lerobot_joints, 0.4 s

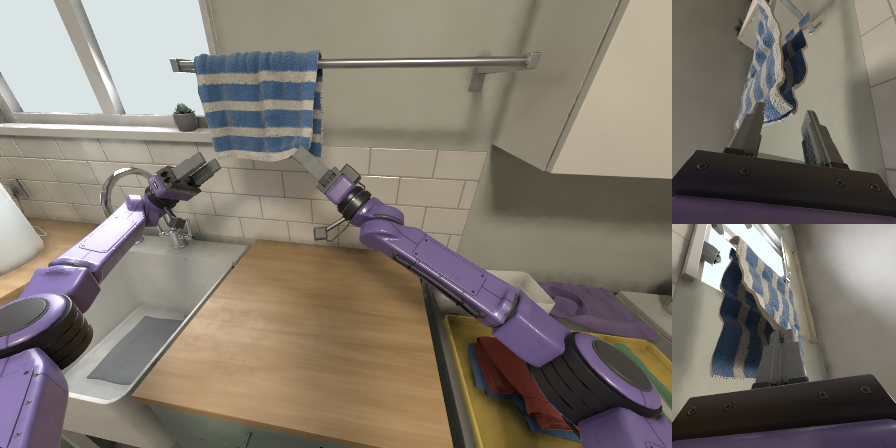R joints 88 11 109 74 -124 20 55, 596 162 475, 29 79 54, -88 -1 48, 3. L joints 100 51 80 34 69 -102 -21, 648 418 434, 32 -79 53, 87 1 -50, 46. Torso joints 704. Base. Head 10 30. Camera 139 16 596, 85 15 -50, 17 -98 0
{"right_j1.pos": 87.9, "right_j2.pos": 10.8, "right_j3.pos": 108.6, "right_j4.pos": 74.5, "right_j5.pos": -123.6, "right_j6.pos": 19.9, "right_j7.pos": 54.7, "right_grip.pos": 3, "left_j1.pos": 99.7, "left_j2.pos": 50.9, "left_j3.pos": 80.1, "left_j4.pos": 33.7, "left_j5.pos": 68.7, "left_j6.pos": -101.6, "left_j7.pos": -21.3, "left_grip.pos": 49, "t1.pos": 704.4, "forward.pos": 0.0, "left.pos": 0.0, "turn_left.pos": 0.0, "pan.pos": 9.9, "tilt.pos": 30.0}

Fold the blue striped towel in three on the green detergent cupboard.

{"right_j1.pos": 86.1, "right_j2.pos": 11.5, "right_j3.pos": 110.9, "right_j4.pos": 77.8, "right_j5.pos": -121.0, "right_j6.pos": 16.9, "right_j7.pos": 52.9, "right_grip.pos": 0, "left_j1.pos": 99.7, "left_j2.pos": 50.9, "left_j3.pos": 80.1, "left_j4.pos": 33.8, "left_j5.pos": 68.7, "left_j6.pos": -101.5, "left_j7.pos": -21.4, "left_grip.pos": 49, "t1.pos": 704.4, "forward.pos": 0.0, "left.pos": 0.0, "turn_left.pos": 0.0, "pan.pos": 9.8, "tilt.pos": 30.0}
